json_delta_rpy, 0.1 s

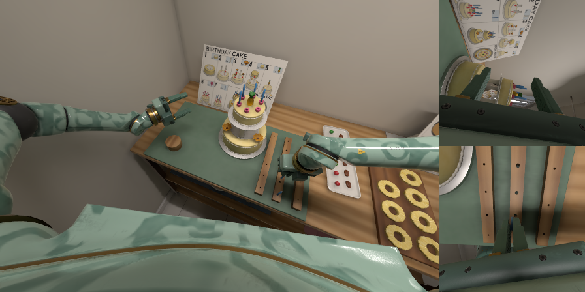R 345 -209 109, 14 0 -99, -2 -100 0, 6. L 568 205 196, 63 -78 1, 0 1 100, 72. Base. Camera 111 8 614, 53 7 -84, 12 -99 0

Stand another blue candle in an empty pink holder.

{"right": {"position": {"x": 9.4, "y": 9.4, "z": 19.0}, "grip": 0.07}}
